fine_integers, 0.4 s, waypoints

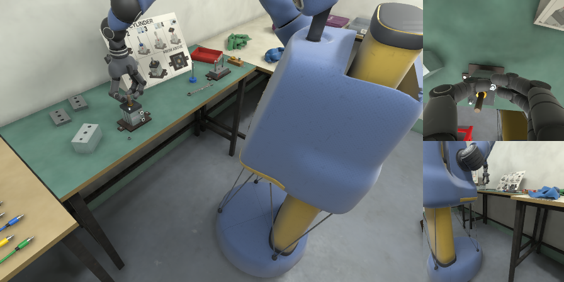R 640 219 891, 1 0 -100, -10 -99 0, 4, tips 0 -16 160, 15 4 156, -15 17 161. Base. Camera -19 752 1420, 33 -64 -69, -87 -49 4
64030,21915,89096,-31343,1587,-77,403,0,-1611,15951,1517,406,15583,-1517,1678,16119,0,0,0

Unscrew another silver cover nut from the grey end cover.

63610,21478,89113,-28090,13944,-54,1281,0,-1911,15850,1517,1514,15894,-1517,1778,16019,-1,4,1
